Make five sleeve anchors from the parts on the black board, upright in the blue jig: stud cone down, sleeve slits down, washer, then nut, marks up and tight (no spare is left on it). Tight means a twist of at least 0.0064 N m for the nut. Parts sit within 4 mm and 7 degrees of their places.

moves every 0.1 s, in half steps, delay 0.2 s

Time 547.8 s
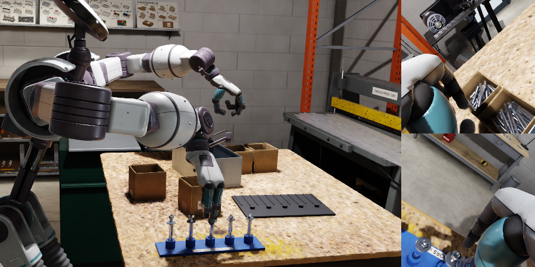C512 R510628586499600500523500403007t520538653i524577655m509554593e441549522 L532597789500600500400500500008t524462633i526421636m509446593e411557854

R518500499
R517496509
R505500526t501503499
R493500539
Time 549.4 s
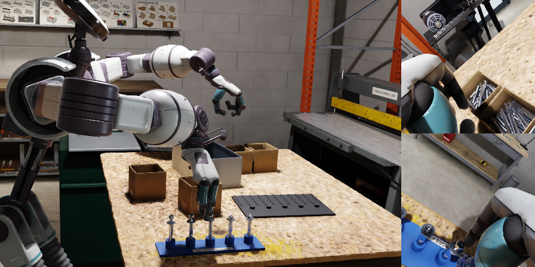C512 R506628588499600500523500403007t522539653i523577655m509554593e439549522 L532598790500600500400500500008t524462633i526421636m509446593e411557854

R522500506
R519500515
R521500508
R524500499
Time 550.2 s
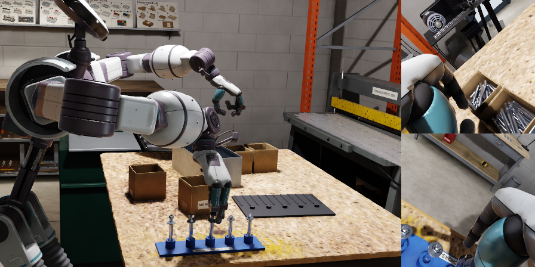C512 R514628587499600500523500403008t522538653i523577655m509554593e445547524 L532597789501600500400501500008t524462633i526421636m509446593e411556854

R483494532500500497500
R474504513t500499500
R479496495
R482500490
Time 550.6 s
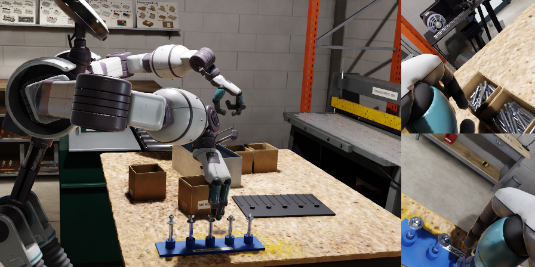C512 R512629593499600499523500403006t522540653i523577655m509554593e448546526 L532598790500600500400500500008t524462633i526421636m509446593e411557854

R483502494
R482502501
R480500499
R482500490
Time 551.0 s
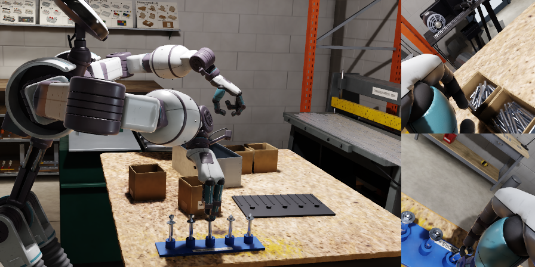C512 R509628592500600500523500403008t522539653i523579655m509554593e445547525 L532597789500600500400500500008t524462633i526421636m509446593e411557854

R492500471
R504500458
R517500468e480500491
R523500487e504490504
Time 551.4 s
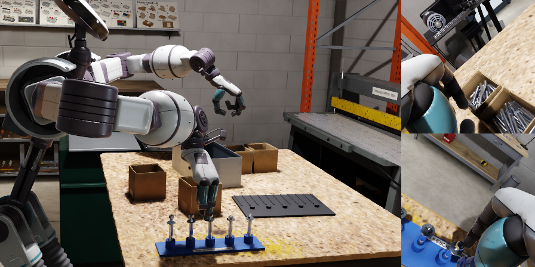C512 R506628588499600500523500403007t522539653i523577655m509554593e439549521 L532598790500600500400500500008t524462633i526421636m509446593e411557855

R522500506e519490512
R519500515
R521500508
R523502498
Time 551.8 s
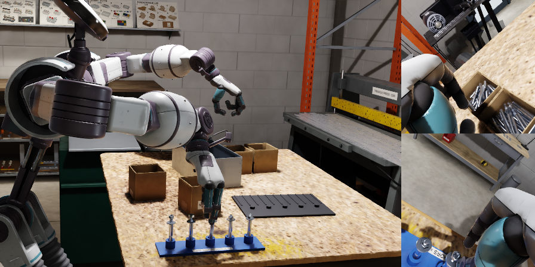C512 R510628586499600500523500403008t521538653i523577655m509554593e441547523 L532597789501600500400501500008t524462633i526421636m509446593e411556854

R521500499t501502500
R517500509
R503500527
R492498541
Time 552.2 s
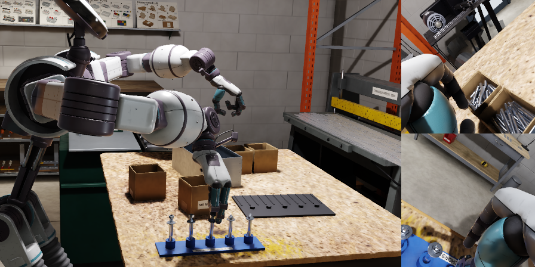C512 R514629587499600500523500403008t522538654i523577655m509554593e444547524 L532597789500600500400500500008t524462633i526421636m509446593e411556854

R481500532
R477500513e501494501
R479500495
R482500490t499500500
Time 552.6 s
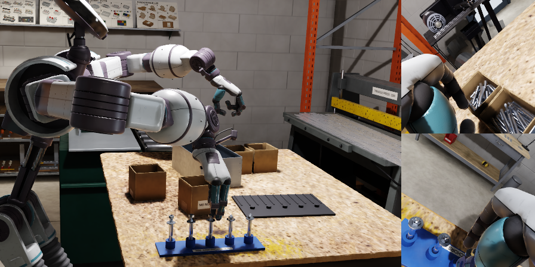C512 R512628593499600499523500403006t522539653i523577655m509554593e448546526 L532598790500600500400500500008t524462633i526421636m509446593e411556854

R483500494
R482500501
R480500499
R480500494
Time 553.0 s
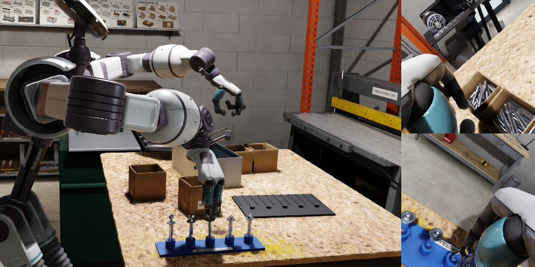C512 R509628592500600500523500403007t521539653i523579655m509554593e445547525 L532597789500600500400500500008t524462633i526421636m509446593e411556854

hold
R496500496
hold
hold
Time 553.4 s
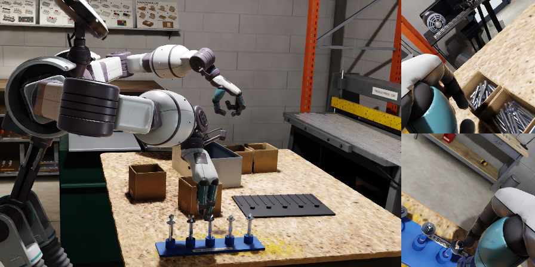C512 R505628591500600500523500403006t521539653i523577655m509554593e442548523 L532597789500600500400500500008t524462633i526421636m509446593e411556854

hold
hold
hold
R505500479
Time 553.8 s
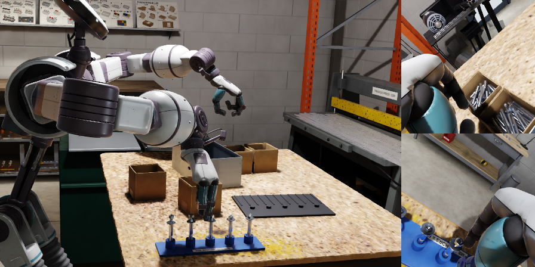C512 R505628591499600500523500403006t521539653i523577655m509554593e442548523 L532598789500600500400500500008t524462633i526421636m509446593e411556854

R510500461
R515500467
R520500486
R522500506
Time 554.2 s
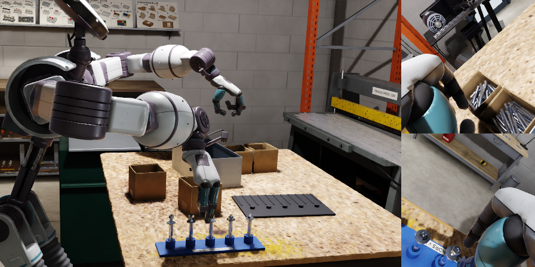C512 R507628585499600500523500403006t521539653i523577655m509554593e438549521 L532597789500600500400500500008t524462633i526421636m509446593e411556854

R522500515e525488512
R522500509t501500500e520490509
R523500498e514492509
R521498499e514492509
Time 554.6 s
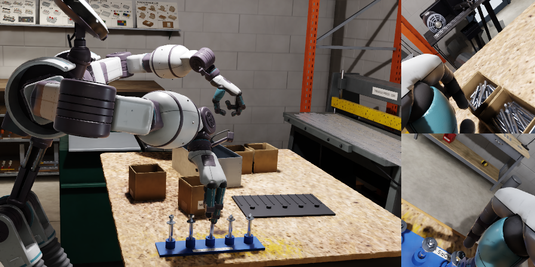C512 R512629587499600500523500403008t520537654i523577655m509554593e442548523 L532598790500600500400500500008t524462633i526421636m509446593e411557854

R515502508t502503499
R503504527
R492500541t500501500
R481498532t499499500
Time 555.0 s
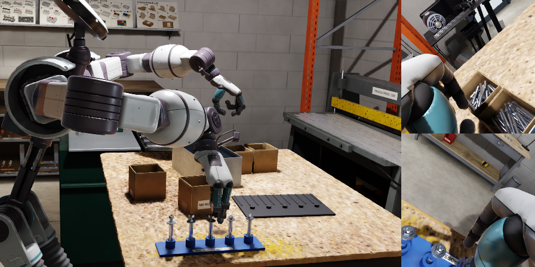C512 R515629589499600500523500403006t522540653i523577655m509554593e446546525 L532598789500600500400500500008t524462633i526421636m509446593e411556854

R477498513
R477500496
R481502488
R482502492
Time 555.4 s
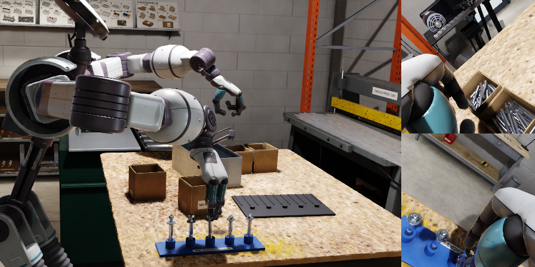C512 R511628593500600500523500403007t521539653i524578655m509554593e447547526 L532598790500600500400500500008t524462633i526421636m509446593e411556854

R482500501
R482498501
R483500491
R492500471i500497500e471502486
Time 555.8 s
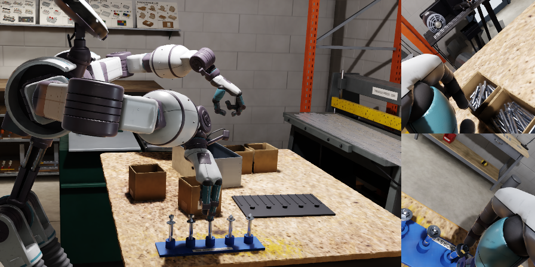C512 R507628592500600500523500403008t521539653i523579655m509554593e444548524 L532598789500600500400500500008t524462633i526421636m509446593e411556854

R504500458i500499500e464504482
R515500467e478502488
R523500487i500501500 Le500496500
R524498505e518492510
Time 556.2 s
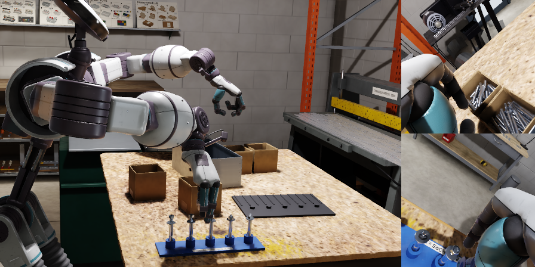C512 R507629585499600500523500403006t521539653i524577655m509554593e438548521 L532598789500600500400500500008t524462633i526421636m509446593e411558855

R522496515e524496513
R518510508 Le503504500
R524502499t502501500
R521502499e514498506
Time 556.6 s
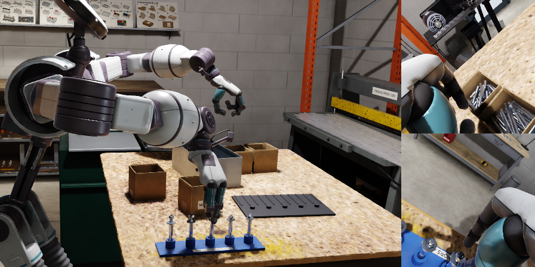C512 R512628587499600500523500403008t520537653i524577655m509554593e442547523 L532597790501600500400501500008t524462633i526421636m509446593e411556854

R517496509t502503500e518486510 Le500498500
R502500528e526490516
R492496541e529490516 Le499492499
R479504530e518496510
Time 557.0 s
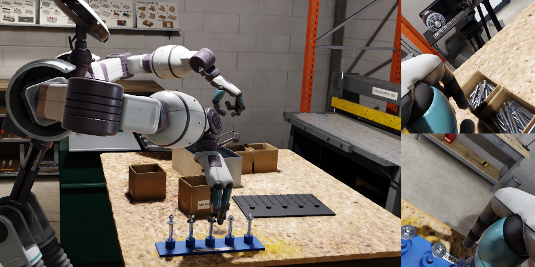C512 R515629588499600500523500403007t522539653i524577655m509554593e445547524 L532598789500600500400500500008t524462633i526421636m509446593e411557854

R476506512t500499500
R482494495t499499500
R481500488
R482500492
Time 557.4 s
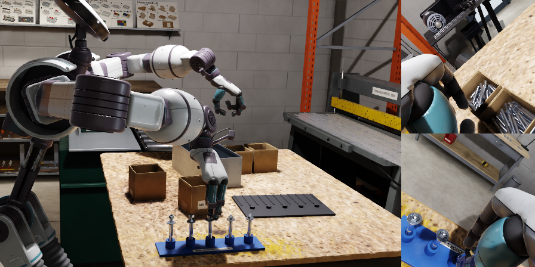C512 R511628593500600500523500403007t522539653i524578655m509554593e447546526 L532598790500600500400500500008t524462633i526421636m509446593e411556854

R482500501
R482500501
R483500491i500498499
R494500473i500498499
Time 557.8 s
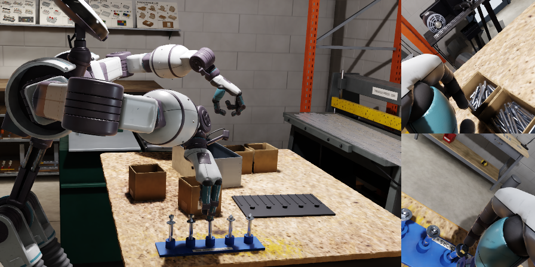C512 R507629592500600500523500403008t521539653i523579655m509554593e444547524 L532598789500600500400500500008t524462633i526421636m509446593e411556854

R504502458
R515502467
R523500487i500501501e503492503
R522500506
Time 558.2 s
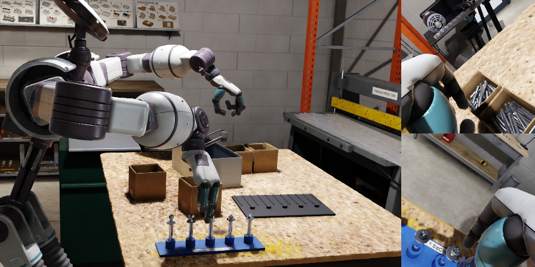C512 R507629585499600500523500403007t521539653i524577654m509554593e438549521 L532597789500600500400500500008t524462633i526421636m509446593e411556854

R521498513
R521502508
R524500499t502501500
R521500499t502502500
